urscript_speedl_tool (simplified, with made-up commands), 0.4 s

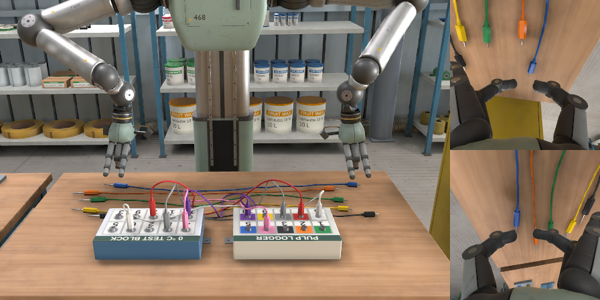R -337 590 1311, -8 99 -12, -3 -12 -99, 25, tips 0 -22 129, 23 102 129, 0 20 131, -23 101 131. L 386 596 1293, 9 99 -9, 3 9 100, 24, tips 0 22 129, 23 -101 131, 0 -20 130, -23 -101 131. Base. Camera 671, -1 38 92, 100 2 0

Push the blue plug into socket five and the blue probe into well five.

right: speedl(in_tool([0.006, -0.022, 0.090, 0.02, -0.05, -0.03]), a=5)
right: rq_move(206)
right: set_thumb([0.000, 0.000, 0.000])
right: set_index([0.000, 0.000, 0.000])
right: set_middle([0.000, 0.000, 0.000])
right: set_ring([0.000, 0.000, 0.000])
left: speedl(in_tool([0.005, 0.021, 0.081, 0.01, -0.03, -0.01]), a=5)
left: rq_move(207)
left: set_thumb([0.000, 0.000, 0.000])
left: set_index([0.000, 0.000, 0.000])
left: set_middle([0.000, 0.000, 0.000])
left: set_ring([0.000, 0.000, 0.000])
set_base([0.000, 0.000, 0.000])
